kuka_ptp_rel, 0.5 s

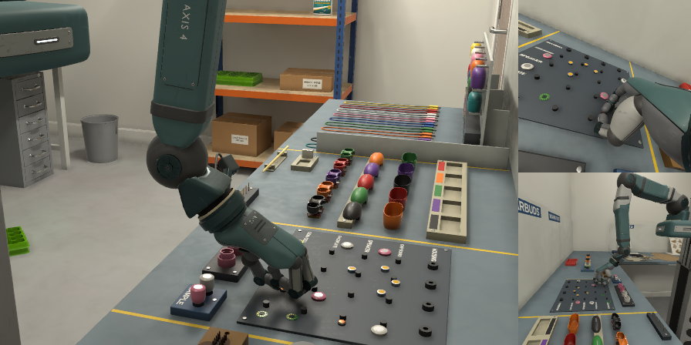R joints -27 70 118 -49 28, 450 229 804, -3 31 -95, 100 8 0, 0, tips 17 35 106, 19 55 108, 6 43 68. Torso joints 792. Camera 861 -394 1227, -56 77 -32, 81 59 1

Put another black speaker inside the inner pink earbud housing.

PTP_REL {A1 -6.07, A2 -5.58, A3 9.31, A4 -3.72, A5 -0.05}
